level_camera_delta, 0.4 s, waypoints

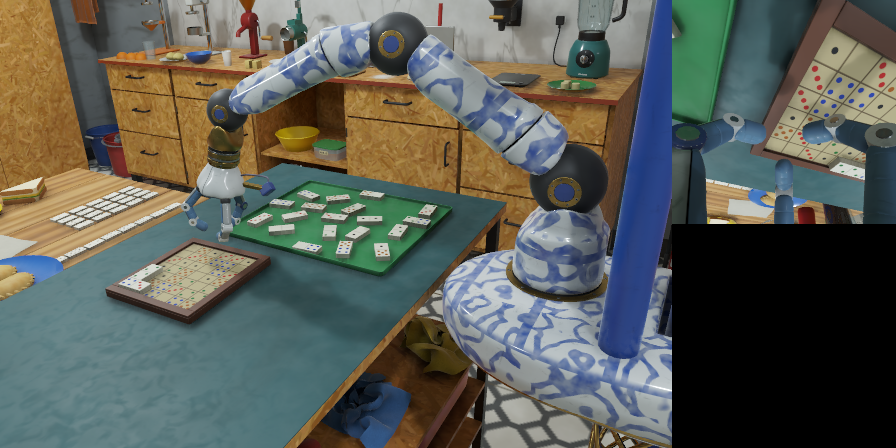R -259 491 1040, -21 98 3, -58 -10 -81, 38, tips 0 -27 133, 24 13 132, -23 14 132. Base. Camera 546, -2 42 91, 100 5 0

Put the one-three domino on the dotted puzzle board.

R617503583495515486499t500500500i500500500m500500500 B500500500
